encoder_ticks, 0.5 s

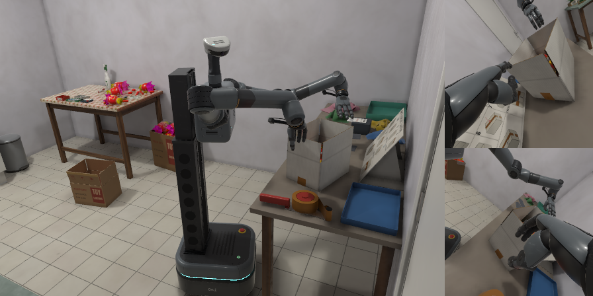R joints 25 120 -18 126 158 -52 -62, 421 -241 253, 3 14 -99, 26 95 14, 49, tips 17 15 124, 27 79 125, 6 80 125, -16 80 121. L joints 63 29 -7 53 86 -99 -66, 683 163 213, 0 -28 -96, -1 96 -28, 49, tips 29 -82 88, 33 -142 96, 6 -153 101, -22 -144 97. Torso joints 584. Base. Camera 325 -1570 820, -15 90 -40, 99 14 -5
2329,3416,1845,3487,3850,1457,1344,49,17,15,124,27,79,125,6,80,125,-16,80,121,2766,2380,1963,2648,3027,919,1298,49,29,-82,88,33,-142,96,6,-153,101,-22,-144,97,584,0,0,2048

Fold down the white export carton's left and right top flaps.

2342,3172,1839,3559,3462,1497,1671,50,17,14,124,26,80,125,6,81,125,-16,81,121,2730,2323,1932,2671,3011,945,1269,49,28,-82,93,33,-142,96,6,-152,102,-22,-144,97,584,0,0,2048
